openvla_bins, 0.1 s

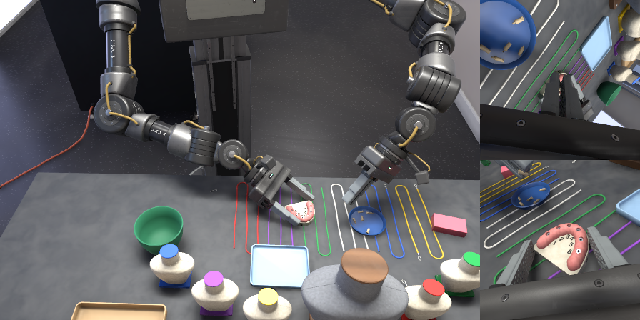R 147 116 945, 78 62 -4, -51 60 -61, 73. L 247 85 884, -57 77 28, -64 -21 -74, 4. Camera 759, -2 -72 -69

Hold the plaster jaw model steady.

128 128 128 128 128 128 141 123 128 129 145 117 126 9
